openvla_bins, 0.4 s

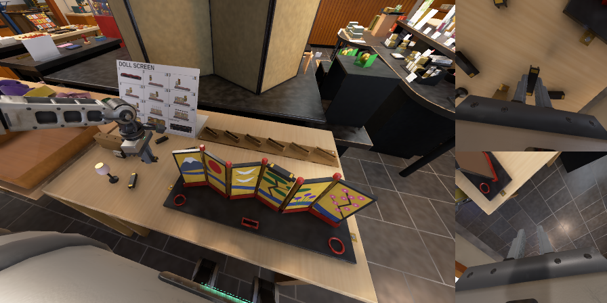R 510 59 274, 0 67 74, 65 -56 51, 24. L -303 26 585, 0 67 74, -3 74 -67, 16. Base. Head 16 48. Camera 505, 0 -67 -74

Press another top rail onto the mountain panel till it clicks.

128 128 128 128 128 128 58 159 97 71 129 123 120 0 128 128 128 128 128
